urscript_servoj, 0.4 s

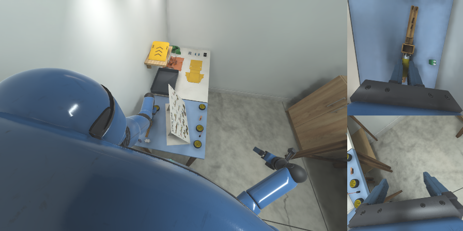R joints 29 0 106 23 -81 153, 511 -361 994, 55 13 -83, 2 -99 -14, 94. L joints 34 27 43 -5 -90 -13, 407 461 828, -32 -12 -94, -35 94 0, 17. Torso joints 824. Base. Camera 87 35 1733, 43 26 -86, 52 -86 0
servoj([0.5131, 0.0076, 1.8468, 0.3957, -1.4070, 2.6755]) # right
rq_move(0) # right
servoj([0.5996, 0.4669, 0.7576, -0.0813, -1.5625, -0.2319]) # left
rq_move(208) # left
set_torso([0.824])
set_base([0.000, 0.000, 0.0000])

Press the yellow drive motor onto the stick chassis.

servoj([0.5993, 0.4657, 0.7606, -0.0821, -1.5646, -0.2316]) # left
rq_move(165) # left
set_base([0.000, 0.000, 0.0002])
